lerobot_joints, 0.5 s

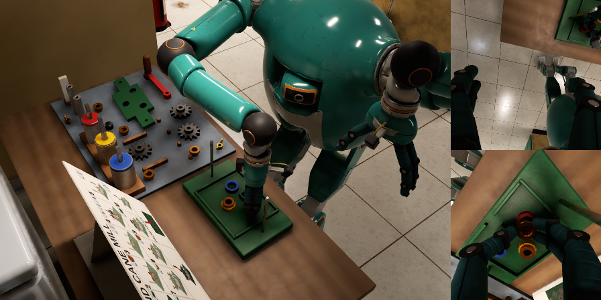R joints 110 19 -76 87 89 -87 53, 414 116 75, -1 1 -100, 79 62 0, 20, tips 0 -20 145, 12 16 146, -12 18 147. L joints -1 114 55 118 -55 104 -42, 324 332 306, 0 0 -100, 0 -100 0, 126, tips 0 75 145, 12 -74 147, -12 -74 147. Torso joints 425. Base. Camera 926 521 928, -49 -48 -73, -72 70 2
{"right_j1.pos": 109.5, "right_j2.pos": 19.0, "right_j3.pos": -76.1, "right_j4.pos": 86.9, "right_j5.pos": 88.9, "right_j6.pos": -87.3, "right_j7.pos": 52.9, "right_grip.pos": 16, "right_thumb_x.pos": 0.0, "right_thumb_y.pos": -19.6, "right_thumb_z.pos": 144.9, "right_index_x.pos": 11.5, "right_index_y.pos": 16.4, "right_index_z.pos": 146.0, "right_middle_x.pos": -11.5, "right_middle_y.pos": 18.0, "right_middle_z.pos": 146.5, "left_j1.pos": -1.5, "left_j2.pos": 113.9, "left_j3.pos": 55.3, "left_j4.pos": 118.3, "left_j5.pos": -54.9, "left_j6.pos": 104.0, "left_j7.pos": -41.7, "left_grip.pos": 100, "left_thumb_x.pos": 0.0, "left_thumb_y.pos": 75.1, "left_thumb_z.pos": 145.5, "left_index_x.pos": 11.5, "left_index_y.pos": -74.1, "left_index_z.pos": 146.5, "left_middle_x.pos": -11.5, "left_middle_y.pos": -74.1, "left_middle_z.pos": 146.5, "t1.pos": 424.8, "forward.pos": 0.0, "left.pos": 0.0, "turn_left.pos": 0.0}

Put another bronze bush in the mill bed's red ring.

{"right_j1.pos": 109.2, "right_j2.pos": 18.8, "right_j3.pos": -76.6, "right_j4.pos": 86.9, "right_j5.pos": 88.1, "right_j6.pos": -87.1, "right_j7.pos": 53.0, "right_grip.pos": 4, "right_thumb_x.pos": 0.0, "right_thumb_y.pos": -5.8, "right_thumb_z.pos": 139.1, "right_index_x.pos": 11.5, "right_index_y.pos": 6.8, "right_index_z.pos": 142.4, "right_middle_x.pos": -11.5, "right_middle_y.pos": 5.3, "right_middle_z.pos": 141.8, "left_j1.pos": -1.5, "left_j2.pos": 113.9, "left_j3.pos": 55.2, "left_j4.pos": 118.3, "left_j5.pos": -54.9, "left_j6.pos": 104.0, "left_j7.pos": -41.8, "left_grip.pos": 100, "left_thumb_x.pos": 0.0, "left_thumb_y.pos": 75.1, "left_thumb_z.pos": 145.5, "left_index_x.pos": 11.5, "left_index_y.pos": -74.1, "left_index_z.pos": 146.5, "left_middle_x.pos": -11.5, "left_middle_y.pos": -74.1, "left_middle_z.pos": 146.5, "t1.pos": 424.9, "forward.pos": 0.0, "left.pos": 0.0, "turn_left.pos": 0.0}
